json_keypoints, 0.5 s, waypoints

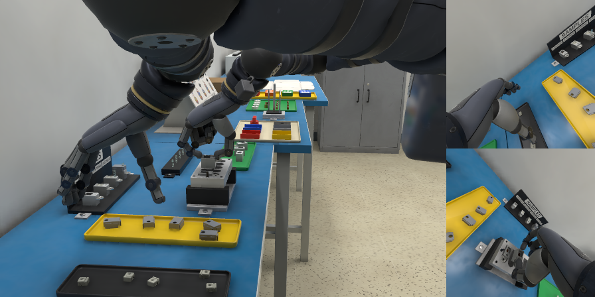R 484 -2 86, 5 -18 -98, 95 30 -1, 13, tips 17 27 107, 18 65 108, 6 45 63, -10 42 56, -22 42 51. L 477 274 109, 0 0 -100, -95 -33 0, 96, tips 15 12 123, 21 -106 124, 4 -106 125, -13 -107 122, -28 -104 102. Base. Camera 73 739 331, 44 -86 -26, -89 -45 -1
{"right": {"points": [477.5, 19.7, 204.1, 468.1, -7.0, 86.3, 499.3, 2.8, 86.1], "thumb": [17.1, 27.1, 107.4], "index": [18.1, 64.6, 108.1], "middle": [6.2, 45.1, 62.6], "ring": [-10.0, 42.3, 55.9], "little": [-21.8, 41.5, 50.7]}, "left": {"points": [476.6, 273.9, 229.0, 422.1, 255.1, 108.8, 531.8, 293.0, 109.2], "thumb": [15.1, 12.0, 123.1], "index": [21.1, -105.7, 124.2], "middle": [4.0, -106.2, 125.3], "ring": [-12.5, -106.9, 121.6], "little": [-28.1, -104.4, 102.2]}, "base": [0.0, 0.0, 0.000]}

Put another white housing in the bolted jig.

{"right": {"points": [478.4, 20.5, 199.5, 474.8, -5.2, 81.9, 493.9, 0.8, 81.7], "thumb": [17.2, 35.1, 104.0], "index": [18.6, 55.3, 103.8], "middle": [6.2, 44.7, 62.8], "ring": [-10.5, 41.8, 56.4], "little": [-21.1, 40.7, 51.4]}, "left": {"points": [476.5, 273.2, 229.2, 422.0, 254.4, 109.1, 531.6, 292.4, 109.4]}}
